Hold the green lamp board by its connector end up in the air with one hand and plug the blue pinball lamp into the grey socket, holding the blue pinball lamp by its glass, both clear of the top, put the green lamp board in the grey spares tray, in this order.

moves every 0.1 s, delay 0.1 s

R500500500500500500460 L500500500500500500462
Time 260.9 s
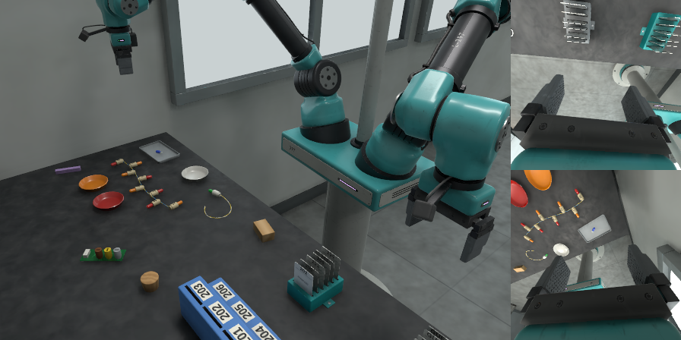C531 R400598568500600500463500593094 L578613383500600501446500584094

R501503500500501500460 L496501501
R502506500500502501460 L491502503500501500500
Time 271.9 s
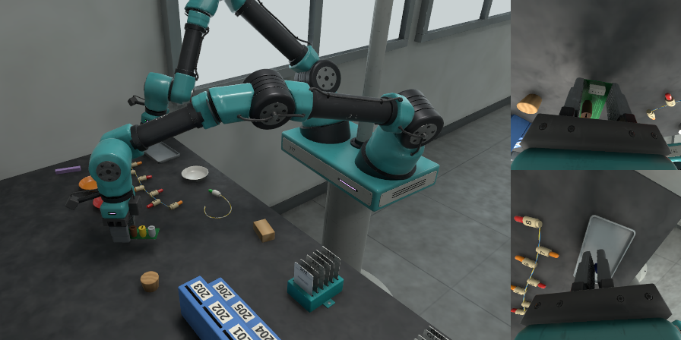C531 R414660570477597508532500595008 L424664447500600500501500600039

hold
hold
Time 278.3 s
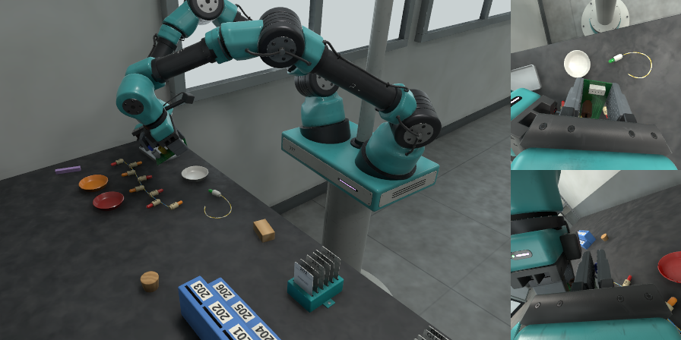C531 R428631503506502400410543496009 L451636508544584531531517407039

R505503502501501500500 L498498499499500502500
R504503501502501497500
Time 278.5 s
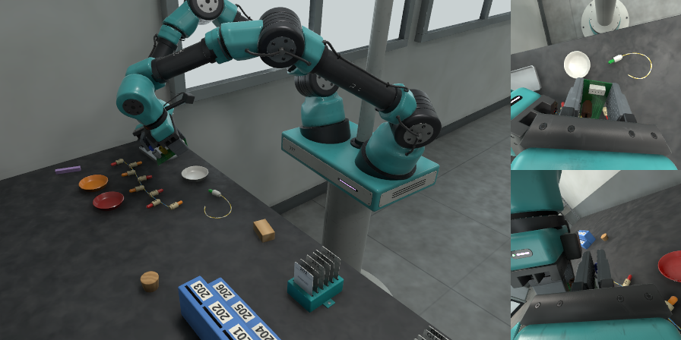C531 R429631503505502400410543496009 L451636508545584530531517407039

R503503501503501494500
R503503501502500493500
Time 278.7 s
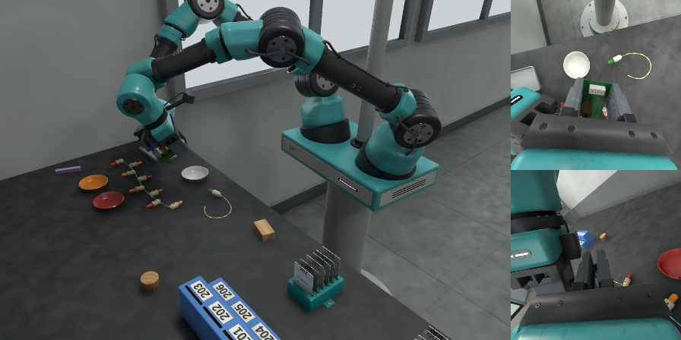C531 R429631503504503400411545498009 L451636508545584530531517406039

R503504501501498493500
R504504501500496497500
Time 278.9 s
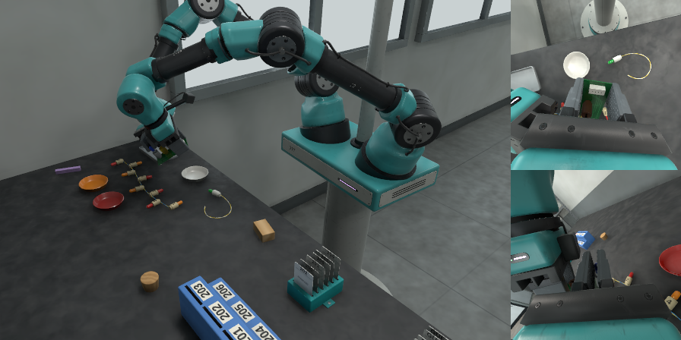C531 R428631503503504400413549499009 L451636509545584530531517406039

R505503501499496502500
R506504501500499504500
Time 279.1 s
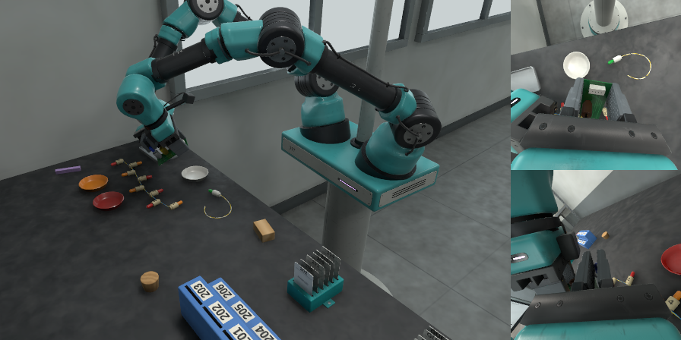C531 R429632503506503400413549497009 L451636509545584530531517406039

R505505502502502503500
R503504501502500499500
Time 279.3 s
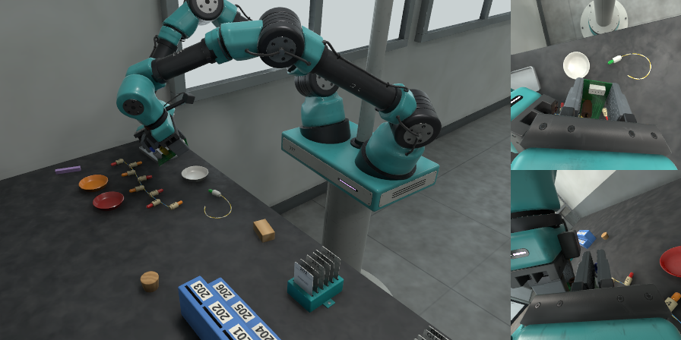C531 R429632503505503400411546497009 L451636509546584530531517406039

R502503501501498496500
R502502500
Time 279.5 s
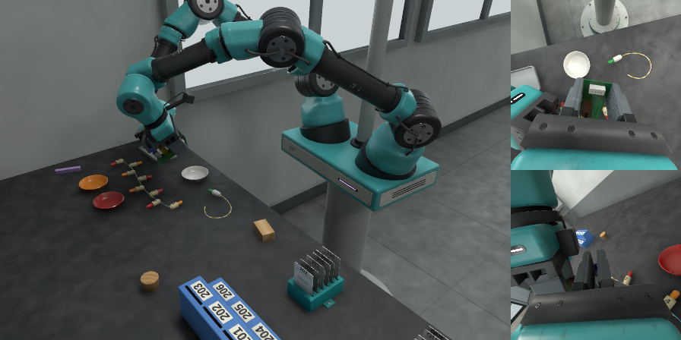C531 R429633503504504400412547498009 L451636508545584530531517406039

hold
hold
R501500500
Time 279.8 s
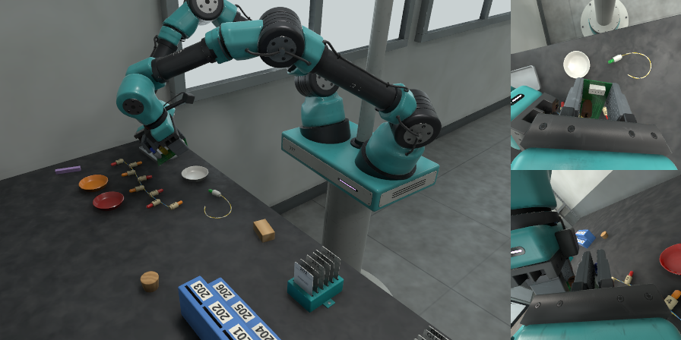C531 R429633503505504400412548498009 L451636508545584530531517406039

R499498499
R498496498
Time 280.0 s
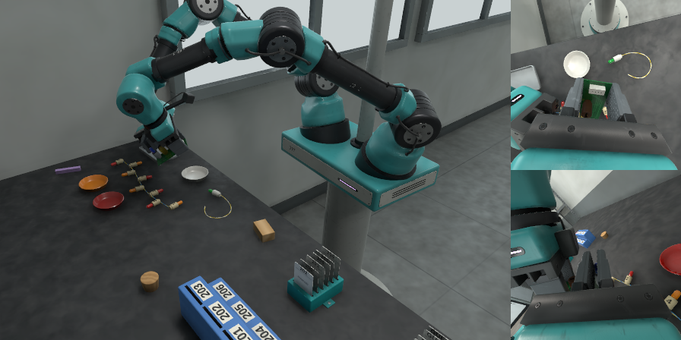C531 R429632503505504400412548498009 L451636508544585530531517406039

R498496498500499499500
hold
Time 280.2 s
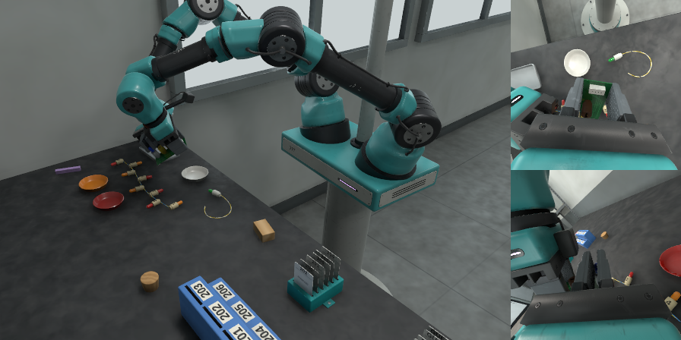C531 R428632503505504400413548497009 L450635508543585530531517406039

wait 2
R500500500
R500501500500500500506
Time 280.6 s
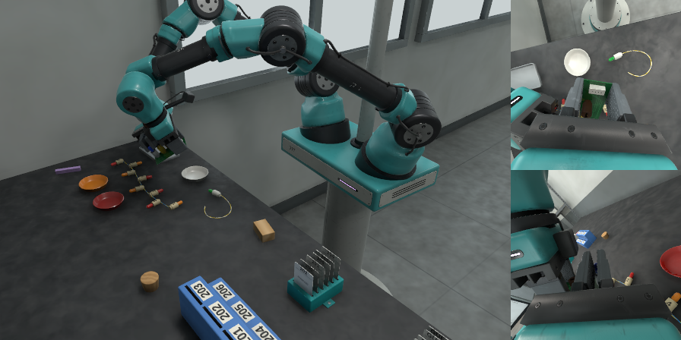C531 R428631503506504400413549497009 L450635508542585530531517407039

hold
hold
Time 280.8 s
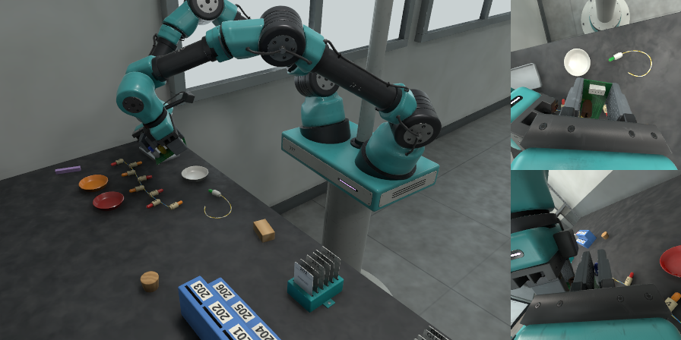C531 R428631503506504400413549497014 L450636508543585530531517406039

hold
R501500501
R500499504
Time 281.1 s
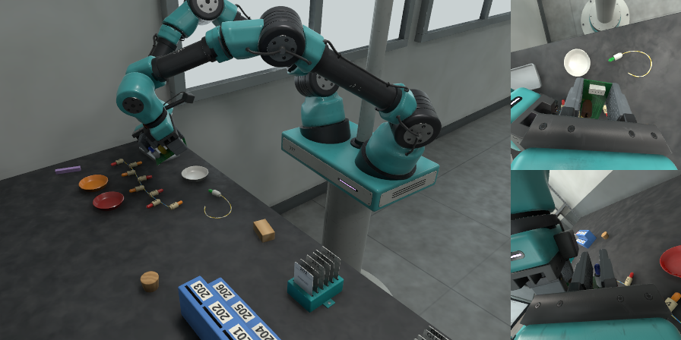C531 R428632503506504400413549497015 L450636508543585530531517406039

R498498507
R496495513501500500500
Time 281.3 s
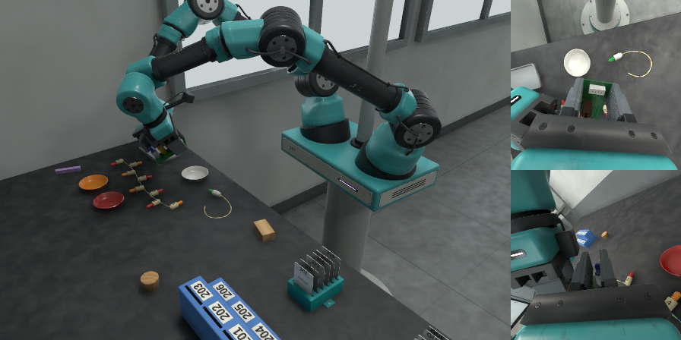C531 R428631504506504400413549497015 L450636508543585530531517406039

R493491516502500500500
R485483514504500500500
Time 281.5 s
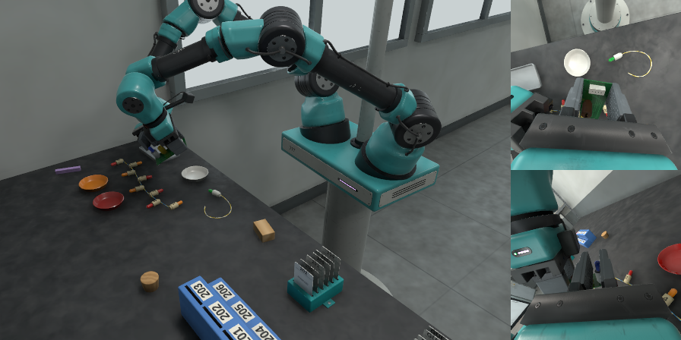C531 R427630506506505400413549497015 L450636508543585530531517406039

R478476508507500500500
R471467499511500501500
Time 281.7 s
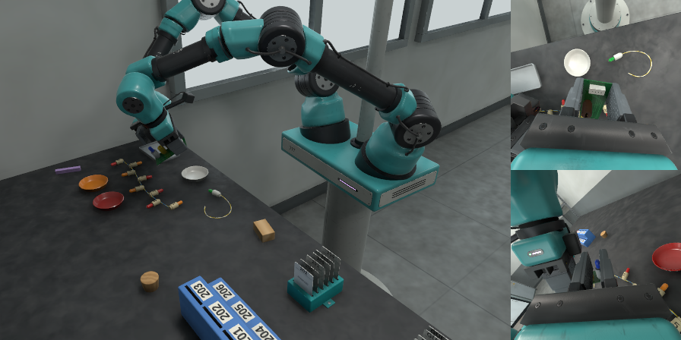C531 R424627509506507400413549498015 L450636508543585530531517406039

R466463491514500501500 L499500501
R462459488515500501500 L498501504498497500500
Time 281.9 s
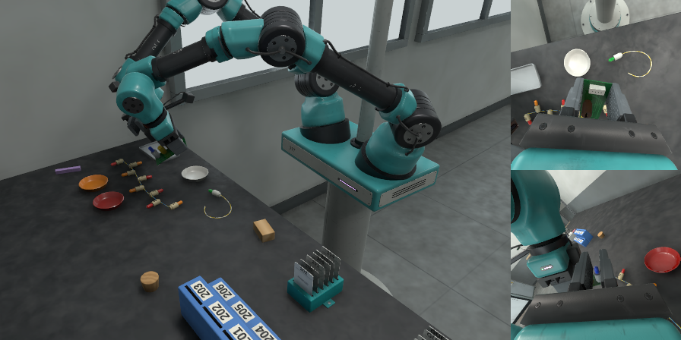C531 R418620510506515401413549502015 L450636508543585530531517406039

R461459488515500501500 L495503509496493500500
R462458487516501501500 L490506518492487499500
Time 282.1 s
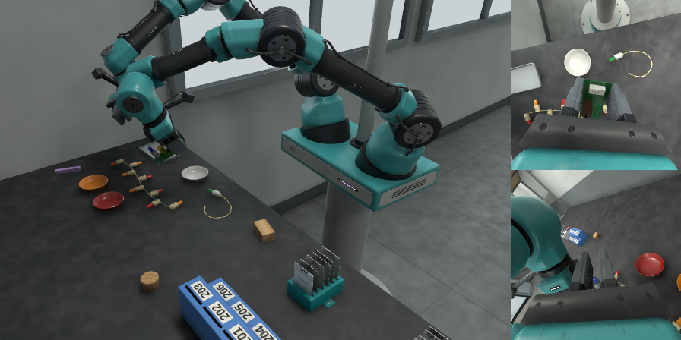C531 R410611507506526404412548507015 L450636509543586530533516407039

R462460487516501501500 L486509526488480499500
R465463488514501501500 L482512533485475499500
